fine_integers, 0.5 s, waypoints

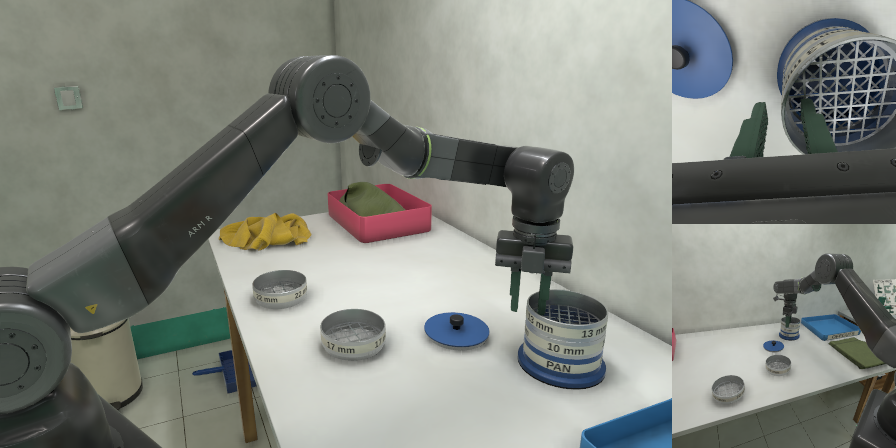R 705 -319 104, -1 0 -100, 33 -94 0, 30. Base. Camera -54 -565 520, 71 62 -33, 64 -76 -5
70534,-31911,10429,-30946,-5248,86,3047,0,0,0

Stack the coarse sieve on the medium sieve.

68164,-26972,17849,-30962,-5250,64,3047,3,3,0
